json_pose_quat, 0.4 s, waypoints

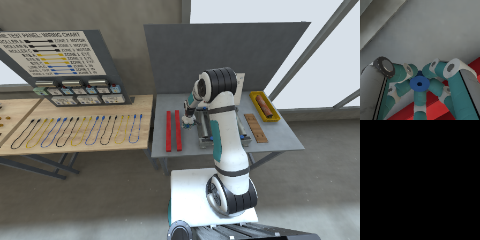R 567 85 61, 0 0 -100, 11 99 0, 22, tips 0 -19 145, 18 -5 145, 11 15 145, -11 16 146, -18 -6 145. Base. Camera 18 183 886, 60 -3 -80, -6 -100 0
{"arm": {"position": [0.567, 0.085, 0.061], "rotation": [0.000, 0.053, 0.999, 0.002], "gripper": 0.022, "thumb": [0.000, -0.019, 0.145], "index": [0.018, -0.005, 0.145], "middle": [0.011, 0.015, 0.145], "ring": [-0.011, 0.016, 0.146], "little": [-0.018, -0.006, 0.145]}, "base": [0.000, 0.000, 0.000]}

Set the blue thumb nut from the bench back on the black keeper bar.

{"arm": {"position": [0.606, 0.064, 0.138], "rotation": [0.002, -0.057, 0.998, 0.001], "gripper": 0.007, "thumb": [0.000, -0.009, 0.140], "index": [0.004, -0.003, 0.138], "middle": [0.003, 0.004, 0.138], "ring": [-0.002, 0.003, 0.138], "little": [-0.005, -0.001, 0.138]}}
